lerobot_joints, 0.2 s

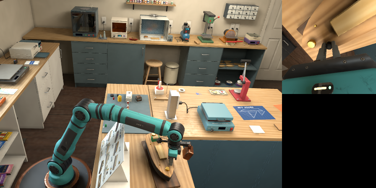R joints 20 20 74 0 86 -11, 809 -279 108, 0 0 -100, 16 99 0, 19. Base. Camera 537 -1240 1127, 6 86 -51, 100 -4 6
{"j1.pos": 20.4, "j2.pos": 20.0, "j3.pos": 73.5, "j4.pos": -0.2, "j5.pos": 86.3, "j6.pos": -11.3, "grip.pos": 17, "forward.pos": 0.0, "left.pos": 0.0, "turn_left.pos": 0.0}

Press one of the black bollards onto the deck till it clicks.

{"j1.pos": 20.4, "j2.pos": 19.9, "j3.pos": 73.6, "j4.pos": -0.2, "j5.pos": 86.4, "j6.pos": -11.3, "grip.pos": 31, "forward.pos": 0.1, "left.pos": 0.2, "turn_left.pos": 0.0}
